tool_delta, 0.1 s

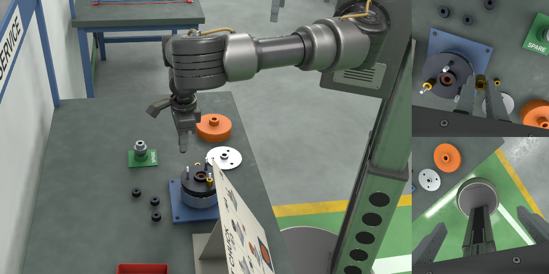R 235 547 1347, 0 100 0, 29 0 96, 110. L -36 796 997, 0 100 0, -23 0 97, 17. Base. Camera 957, 2 61 79, 100 -3 0

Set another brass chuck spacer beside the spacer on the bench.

R500500500 L501544538500500492483 B500500500
